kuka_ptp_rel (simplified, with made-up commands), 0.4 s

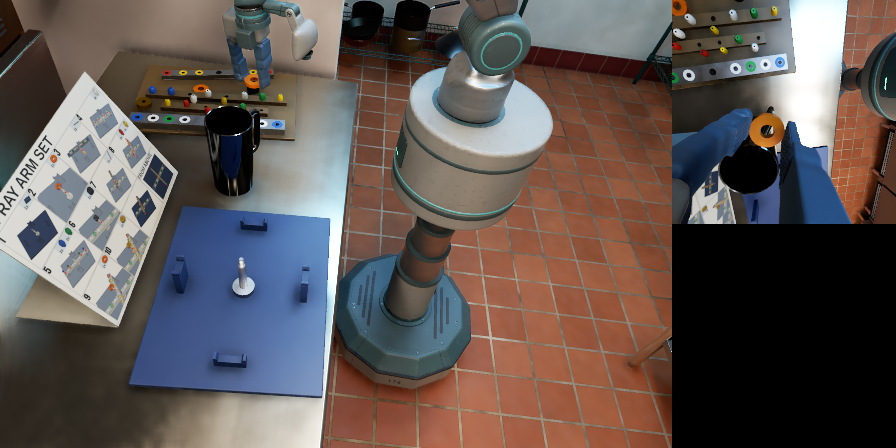R joints -13 26 108 0 52 -63, 503 104 1137, -11 -3 -99, -96 25 10, 40. Torso joints 342. Base. Camera 266 1017 1777, 2 -65 -76, -98 -15 10

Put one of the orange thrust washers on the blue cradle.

PTP_REL {A1 -9.96, A2 0.90, A3 -3.38, A4 1.38, A5 2.35, A6 8.29}
GRIP(32.5)
